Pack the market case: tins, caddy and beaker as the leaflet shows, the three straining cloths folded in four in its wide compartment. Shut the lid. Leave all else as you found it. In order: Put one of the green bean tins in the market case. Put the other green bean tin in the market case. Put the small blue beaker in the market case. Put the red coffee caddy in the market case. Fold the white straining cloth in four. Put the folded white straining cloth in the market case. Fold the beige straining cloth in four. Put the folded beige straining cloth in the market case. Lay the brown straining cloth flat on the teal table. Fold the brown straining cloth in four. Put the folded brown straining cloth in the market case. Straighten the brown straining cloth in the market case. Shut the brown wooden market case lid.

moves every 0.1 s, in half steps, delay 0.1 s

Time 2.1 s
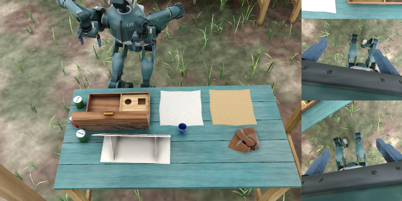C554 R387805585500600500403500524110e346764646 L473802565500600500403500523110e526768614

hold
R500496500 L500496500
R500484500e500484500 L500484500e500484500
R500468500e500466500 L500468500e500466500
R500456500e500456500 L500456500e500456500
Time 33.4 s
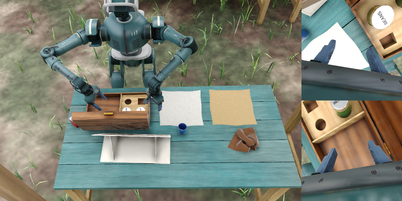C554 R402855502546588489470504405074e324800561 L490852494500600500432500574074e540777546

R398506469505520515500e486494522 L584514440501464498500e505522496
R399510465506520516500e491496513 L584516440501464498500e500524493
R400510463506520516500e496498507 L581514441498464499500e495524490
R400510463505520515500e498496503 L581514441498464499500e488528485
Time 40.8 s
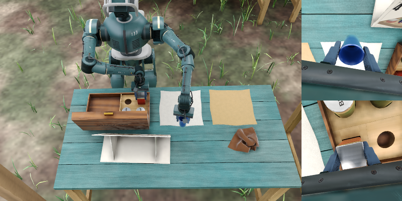C554 R464869519499597476400500501050e393793531 L528851465500600500403500523051e535788540

R499508502
R501518503
R502522501
R502520501
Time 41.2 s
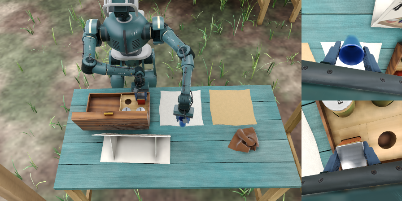C554 R464872520499597475400500501050e393795530 L528851465500600500403500523051e535788540

R499512502
R499504502
hold
hold
R499500502500498500524
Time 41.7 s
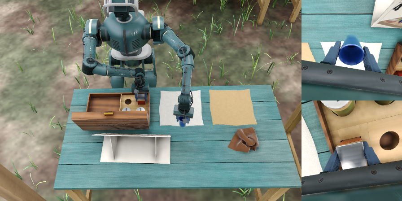C554 R464874520500597476400500501050e394796530 L528851465500600500403500523051e535788540

hold
hold
hold
R501500498
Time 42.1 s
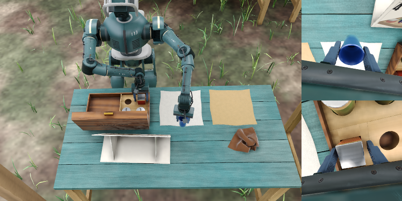C554 R464874520500597475400500500073e393796530 L528851465500600500403500523051e535788540

hold
R502482501
R501452503
R491434503e486458503 L481496511502498501500
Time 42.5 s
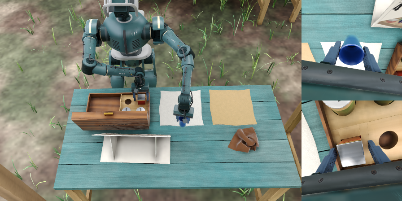C554 R464869520500597475400500500074e393794530 L528851465500600500403500523051e535788540

R476438504e473454504 L445488533502496501500
R460448503e459462504 L420482550500494500500
R447460501e445476504 L411482556500492500500
R437472497e436484506 L411484556500492500500e506460516
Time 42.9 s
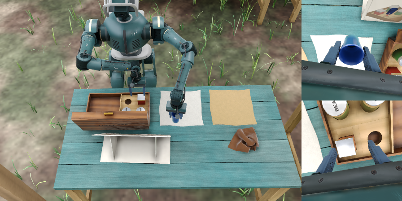C554 R458858521500597475400500500074e387787531 L516849473500600500402500520051e539783543

R428486496e430488509 L412484555500494500500e498464511
R424494496 L412482555499494502500e493468507
R422498495 L412482555501494503500e486472503
R423496493 L412484555502492501500e478472500
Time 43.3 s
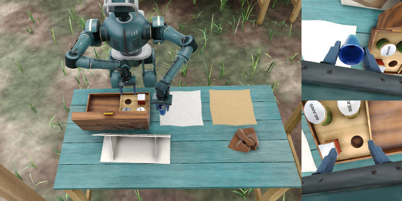C554 R442856520500597476400500500074e372784533 L496845485500600499401500515051e539775546

R422496495 L412490555502492501500e472474496
R422496495 L410496554500494500500
R424496496 L410502554500494500500
R424498496 L412506555502494501500
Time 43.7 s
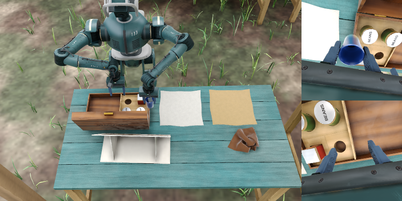C554 R425855519500597476400500500074e355784539 L477844497500600500400500510051e533769545

R422498495 L412508555502494501500e451484487
R422498495 L411508556500494500500e444482487
R422498495 L411508556499492502500e441486488
R424498496 L412512555499492502500e437490490
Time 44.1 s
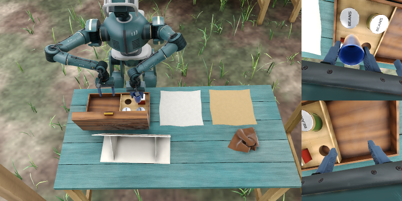C554 R408854518500597476400501500074e339785548 L458846510500600500400500505051e522766542

R424498496 L416516552502494501500e431494488
R422496495 L432538542502496501500
R423496493 L460572524
R441498495 L486572510
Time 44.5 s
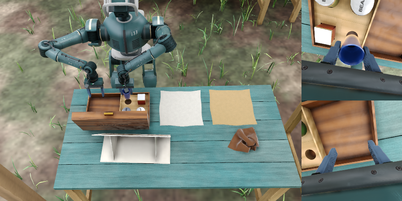C554 R390853517501597476400501500074e323788563 L441855520500600500400500500051e506767538

R472500499 L496536502
L500508500
R500500500
hold
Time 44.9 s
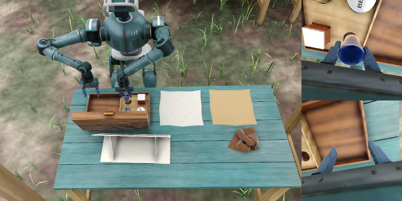C554 R386853517500597476400500500074e321789566 L440860521499600500400499500051e505770537

L501508503
L505524508498498499500
L505532510e489506498
Re504492498 L505532508e489506498
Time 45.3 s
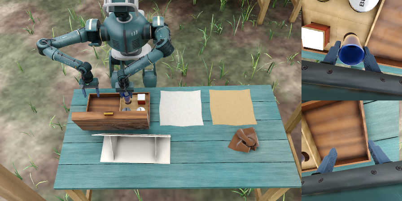C554 R386853517500597476400500500074e321789566 L441864522500600500400500500051e505771536

L501526506
L501522503
L500516500
hold
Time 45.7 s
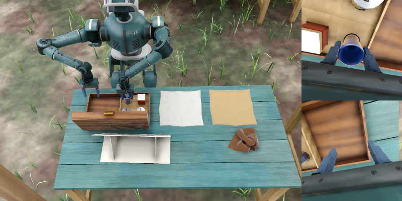C554 R386853517500597476400500500074e322788566 L441869522500600500400500500051e503772536

hold
hold
L500510500
L500520500501502498500
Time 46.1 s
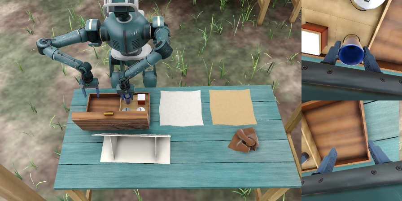C554 R386853517500597476400500500074e321788566 L441870522500600500400500500051e503773535

L499524502
L499520502
L499512502
hold
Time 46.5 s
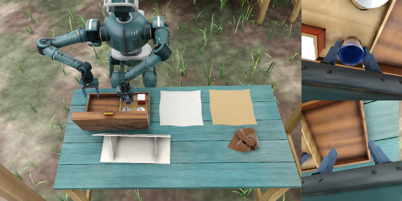C554 R386853517500597476400500500074e321788566 L441874523501600500400501500051e501776534

hold
R518502480499510502500 L500502500500500500517
R535502461499518502500 L500496500
R543502452497520501500 L500466500
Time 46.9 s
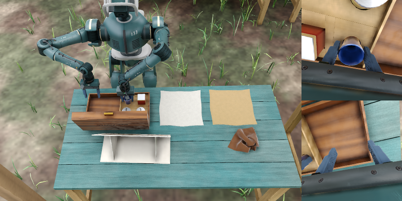C554 R388854514498597476400500505074e323787564 L441874523501600500400501500059e501776534

R539502454497520501500 L502434501
R538502456497520501500 L508420503500504500500e527454520
R539502454498520499500 L517424506502510501500e534456522
R542502454498520499500 L540446516502524501500
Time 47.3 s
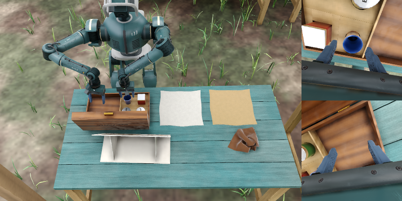C554 R398854502494597475403499522074e336786550 L443859523500600500400500504068e507767538

R541502455497520501500 L563470524500538500500
R541502455497520501500 L575486528500546500500
R537502457497520501500 L571494527502544501500
R522502474 L544500517502528501500
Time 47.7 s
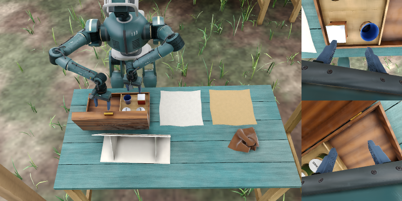C554 R406854494490596475406499535074e345786543 L456854528500600500405500531068e519765542

Re513492494
hold
hold
R500498500500500500500 L500500500
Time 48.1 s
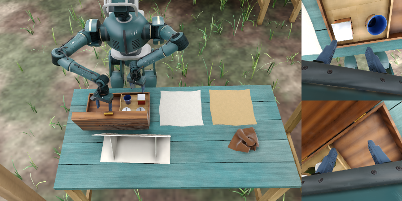C554 R408855492489596475408499538074e350785541 L459855530499600500408499538068e526766543

B500503503
B500507507
B500513511
B501518516
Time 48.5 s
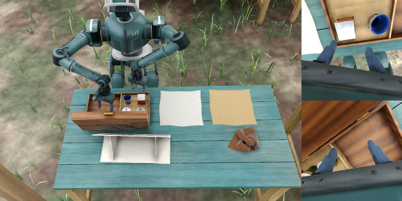C554 R411854491489596474407500537074e352785540 L462855530500600501407500537068e528766544

B501522520
B501526524
B500529527
B500532530
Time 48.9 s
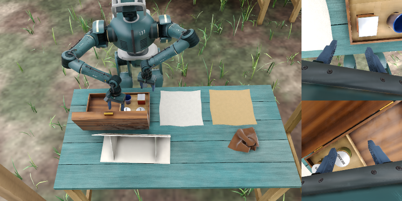C554 R433854489491596474405499530074e371785533 L481855531500600501405499530068e546766551

B500535532
B501536533
B501536534
B501536534
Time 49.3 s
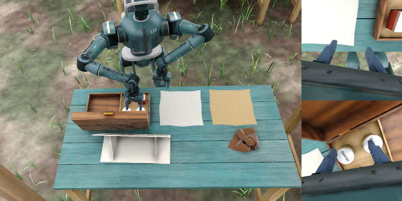C554 R462854489494596473402499520074e396785526 L506855536499600500402499520068e568766562

R500500500 B500536533
B500534531
B500531529
B501528527
